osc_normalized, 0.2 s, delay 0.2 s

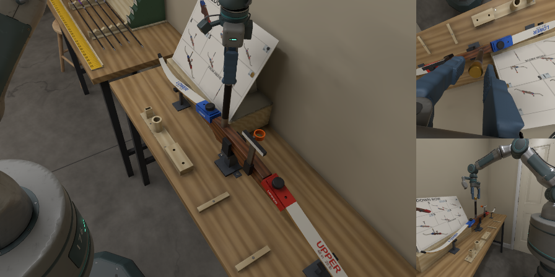R 611 260 350, 1 0 -100, 29 96 0, 41. Base. Camera 389 -381 843, 17 63 -76, 97 -23 3

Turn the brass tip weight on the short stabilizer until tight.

[-0.042, -0.022, -0.002, 0.000, -0.002, 0.708, 0.08, 0.000, 0.000, 0.000]
